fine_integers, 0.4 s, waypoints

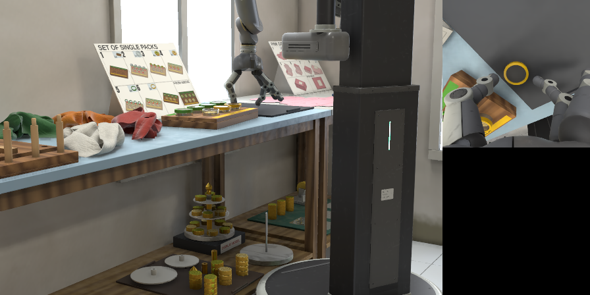R 514 86 52, 1 4 -100, -24 -97 -4, 70, tips 0 -48 175, 30 124 157, 0 46 177, -30 124 157. Base. Camera -1518 1248 277, 87 -45 -17, -46 -89 -1
51388,8609,5235,-30752,3699,-135,7023,0,-4791,17454,3034,12448,15699,0,4562,17708,-3034,12422,15703,0,0,0

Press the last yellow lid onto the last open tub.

51422,8739,2971,-30751,3702,-136,5816,0,-4128,16481,3034,12543,15625,0,3885,16667,-3034,12450,15678,-8,7,-4
